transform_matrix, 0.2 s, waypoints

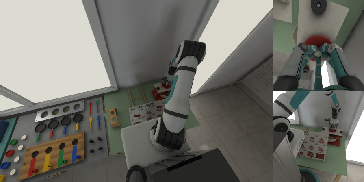R 540 -322 982, 0 0 -100, 77 -64 0, 19, tips 0 -18 145, 16 -6 146, 10 14 146, -11 15 146, -17 -8 146. Base. Camera 10 165 1794, 54 -16 -83, -28 -96 0
matrix: 0.644 0.765 0.004 0.540 0.765 -0.644 -0.002 -0.322 0.002 0.004 -1.000 0.982; gripper: 0.019; thumb: 0.000 -0.018 0.145; index: 0.016 -0.006 0.146; middle: 0.010 0.014 0.146; ring: -0.011 0.015 0.146; little: -0.017 -0.008 0.146
base: 0.000 0.000 0.000

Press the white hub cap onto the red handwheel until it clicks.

matrix: 0.644 0.765 0.009 0.540 0.765 -0.644 -0.004 -0.324 0.003 0.009 -1.000 0.993; gripper: 0.027; thumb: 0.000 -0.021 0.145; index: 0.020 -0.006 0.145; middle: 0.013 0.018 0.145; ring: -0.013 0.018 0.145; little: -0.021 -0.008 0.145
